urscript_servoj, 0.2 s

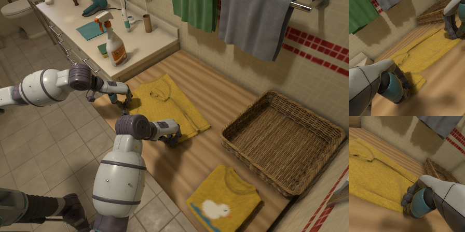R joints 25 20 -38 112 -2 -84 47, 593 -60 20, 1 0 -100, 100 -10 1, 0, tips 22 57 150, 35 63 153, 7 66 153. L joints 9 36 -18 121 18 -70 28, 531 236 21, -1 -1 -100, -100 10 1, 0, tips 20 -53 151, 29 -69 154, 6 -65 153. Torso joints 550. Base. Camera 404 -467 771, 30 53 -79, 82 -57 -7
servoj([0.4404, 0.3571, -0.6597, 1.9535, -0.0332, -1.4591, 0.8176]) # right
rq_move(255) # right
set_thumb([0.022, 0.057, 0.150]) # right
set_index([0.035, 0.063, 0.153]) # right
set_middle([0.007, 0.066, 0.153]) # right
servoj([0.1558, 0.6282, -0.3071, 2.1144, 0.3222, -1.2291, 0.4801]) # left
rq_move(255) # left
set_thumb([0.020, -0.053, 0.151]) # left
set_index([0.029, -0.069, 0.154]) # left
set_middle([0.006, -0.065, 0.153]) # left
set_torso([0.550])
set_base([0.000, 0.000, 0.0000])

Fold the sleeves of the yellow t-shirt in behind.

servoj([0.4416, 0.3565, -0.6603, 1.9489, -0.0327, -1.4577, 0.8164]) # right
set_thumb([0.025, 0.080, 0.139]) # right
set_index([0.029, 0.047, 0.145]) # right
set_middle([0.007, 0.058, 0.149]) # right
servoj([0.1583, 0.6273, -0.3089, 2.1097, 0.3207, -1.2297, 0.4787]) # left
set_thumb([0.025, -0.080, 0.139]) # left
set_index([0.029, -0.048, 0.145]) # left
set_middle([0.007, -0.059, 0.149]) # left
set_base([0.000, 0.000, 0.0002])
